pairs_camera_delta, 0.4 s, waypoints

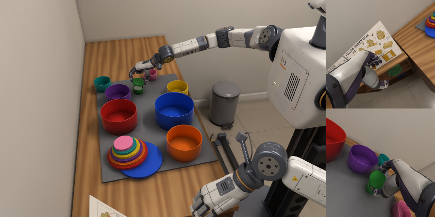R -136 -155 1483, -26 75 61, -96 -26 -8, 59, tips 15 10 124, 24 83 125, 6 83 125, -10 42 56, -22 42 51. L 131 267 710, 1 76 64, 98 -12 13, 62, tips 15 -8 124, 21 -85 126, 4 -85 125, -12 -87 121, -27 -88 109. Base. Camera 935, -1 -76 -64

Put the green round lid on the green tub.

R: position x=+1 y=+3 z=+18 rotation rx=+0.4 ry=-0.5 rz=+0.7 grip=-15 thumb thumb_x=+2 thumb_y=+25 thumb_z=-4 index index_x=-1 index_y=-12 index_z=-1 middle middle_x=+0 middle_y=-11 middle_z=-2 ring ring_x=+0 ring_y=+0 ring_z=+0 little little_x=+1 little_y=-1 little_z=+1 | L: position x=+0 y=+0 z=+0 grip=+1 thumb thumb_x=+0 thumb_y=+0 thumb_z=+0 index index_x=+0 index_y=+0 index_z=+0 middle middle_x=+0 middle_y=+0 middle_z=+0 ring ring_x=+0 ring_y=+0 ring_z=+0 little little_x=+0 little_y=+0 little_z=+0
